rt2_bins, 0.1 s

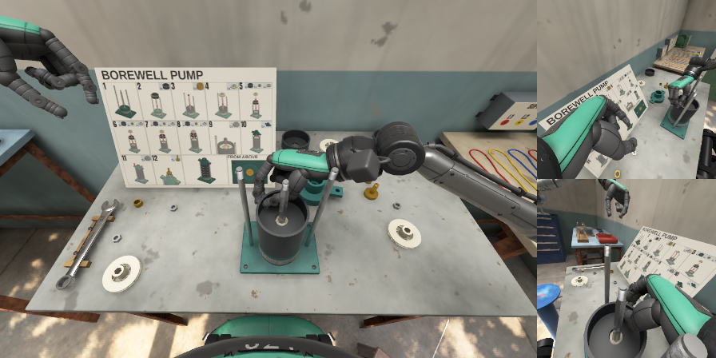R 333 5 153, -28 47 -83, 66 73 19, 0, tips 16 43 122, 23 56 124, 6 55 124, -10 43 56, -22 42 51. L 404 288 309, -32 -44 -84, -82 58 1, 16, tips 15 -25 124, 16 -69 126, 6 -43 74, -10 -40 66, -22 -40 59. Base. Head 0 45. Camera 125 0 473, 63 0 -78, 0 -100 0

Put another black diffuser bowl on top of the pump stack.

0 128 128 128 128 128 128 255 128 127 128 128 130 128 128 129 128 128 128 128 128 128 128 128 128 128 128 128 128 213 128 128 128 128 128 128 128 128 128 128 128 128 128 128 128 128 128 128 128 128
